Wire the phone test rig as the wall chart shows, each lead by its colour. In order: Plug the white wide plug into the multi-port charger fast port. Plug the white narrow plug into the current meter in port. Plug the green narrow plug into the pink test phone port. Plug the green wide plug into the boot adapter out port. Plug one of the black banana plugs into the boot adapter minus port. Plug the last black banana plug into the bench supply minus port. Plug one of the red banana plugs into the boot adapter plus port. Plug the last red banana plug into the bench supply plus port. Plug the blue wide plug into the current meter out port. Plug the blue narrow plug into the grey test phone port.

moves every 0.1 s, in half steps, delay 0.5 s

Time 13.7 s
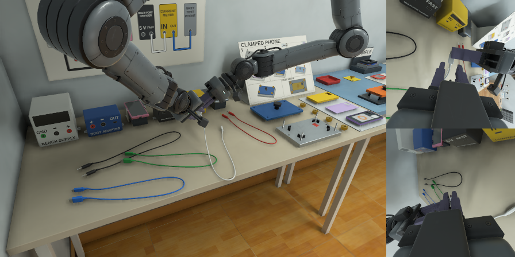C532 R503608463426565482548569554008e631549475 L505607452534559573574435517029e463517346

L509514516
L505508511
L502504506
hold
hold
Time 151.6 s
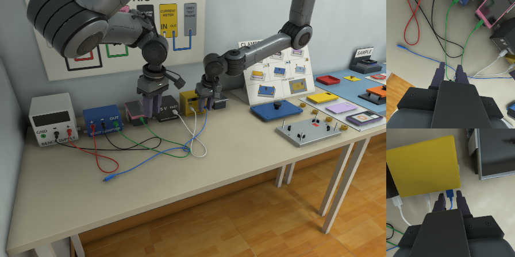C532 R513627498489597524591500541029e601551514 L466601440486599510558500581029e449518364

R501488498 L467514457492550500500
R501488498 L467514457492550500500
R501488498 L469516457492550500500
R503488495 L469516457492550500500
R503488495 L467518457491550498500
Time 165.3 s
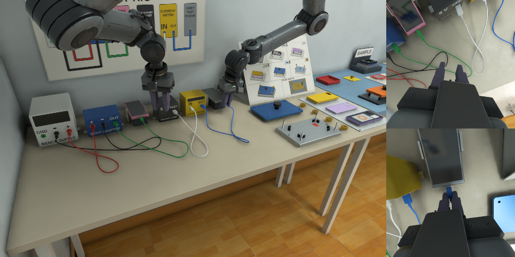C532 R537626509491597522591499542011e620540529 L473602452504598517597500477029e445517372

R502500493
L500500500
R502500493
hold
hold
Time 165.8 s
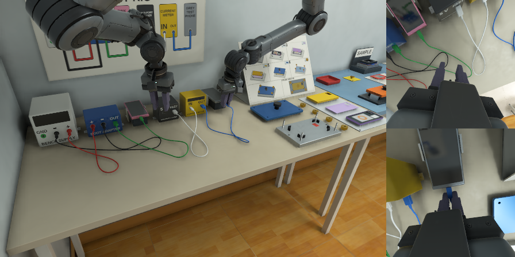C532 R536627509490597524591499541011e618539531 L473602452504598517597500477029e445517372

R502500493498498501518
hold
hold
hold
hold
hold
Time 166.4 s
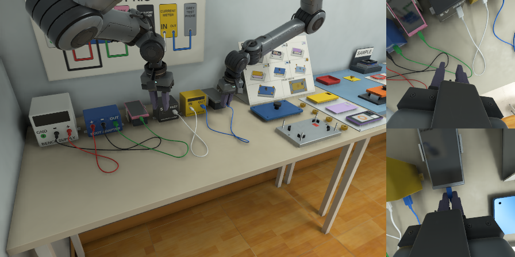C532 R536627509490597524591500541011e618539532 L473602453504598517597500477029e445517372

hold
hold
R501492498
R503476495
R506460490
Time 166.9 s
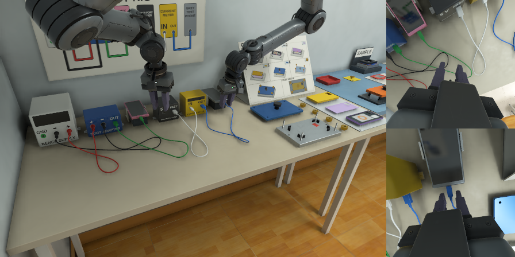C532 R537627509489597523591500542029e618539531 L473602452504598517597500477029e445517372

R509448481
R512444470
R515444463
R519442455
R522440452e492494517
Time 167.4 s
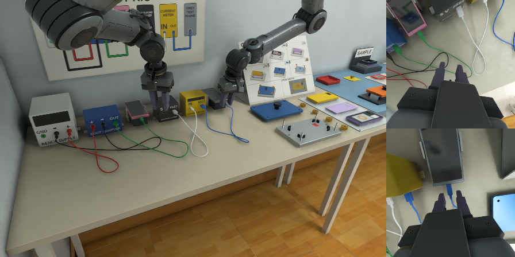C532 R537623508489597523591500542029e621539531 L473602452504598517597500477029e445517372

R520448453e489498511
R518460460e487502506
R512476474e492502500
R505490488e497502497
Re499502498
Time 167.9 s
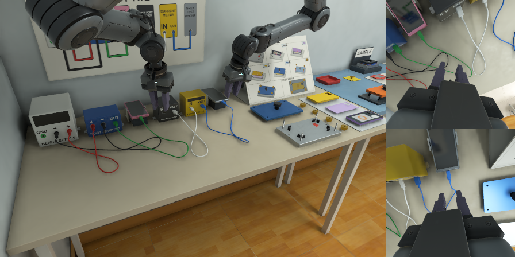C532 R542607498489597523591500542029e622536534 L473602452504598517597500477029e445517372

hold
hold
hold
hold
hold
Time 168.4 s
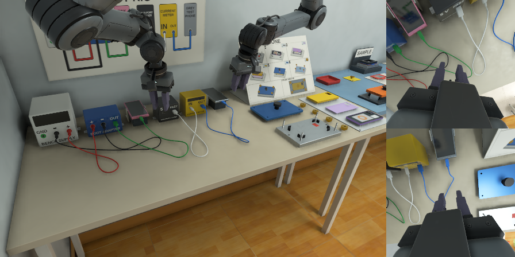C532 R545599490489597523591500542029e620536535 L473602452504598517597500477029e445517372

hold
hold
hold
hold
hold
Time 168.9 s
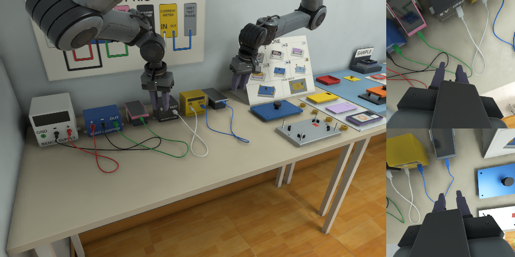C532 R545599490489597523591500542029e620536535 L473602452504598517597500477029e445517372

hold
hold
hold
hold
hold
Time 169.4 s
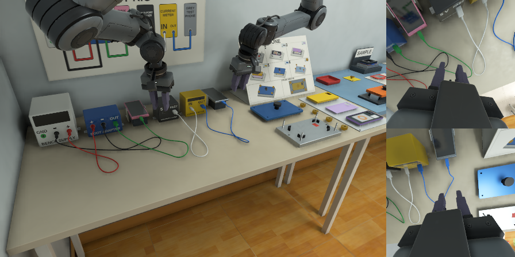C532 R545599490489597523591500542029e620536535 L473602452504598517597500477029e445517372

done
